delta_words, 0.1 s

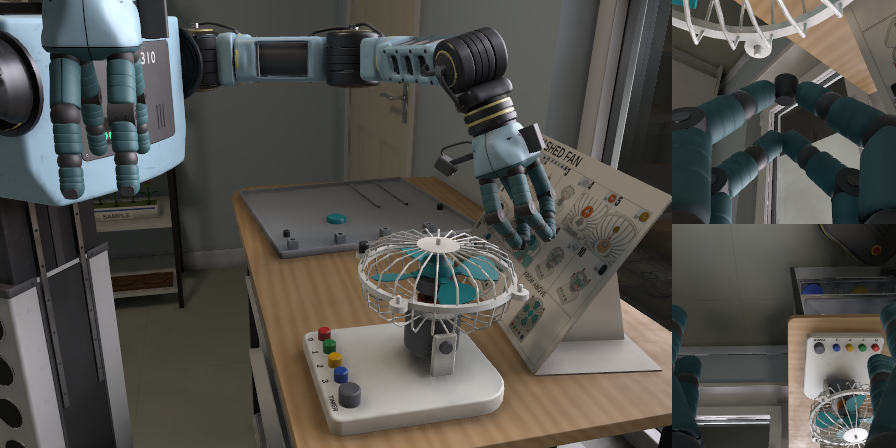R -180 112 457, 0 100 0, -23 0 97, 112, tips 19 -66 131, 19 66 131, -19 66 131, -19 -66 131. L 242 250 660, 37 89 -28, 61 0 79, 9, tips 18 14 130, 19 -12 131, -19 -7 130, -19 4 131. Base. Camera 483, 0 34 94, 100 -1 0

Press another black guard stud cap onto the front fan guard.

R right 0 tipaway 0i500500500 L left 2 down 22 near 31 cw 3 tipright 1 close 9t500492497i500513494m500513494r500487493 B500500500
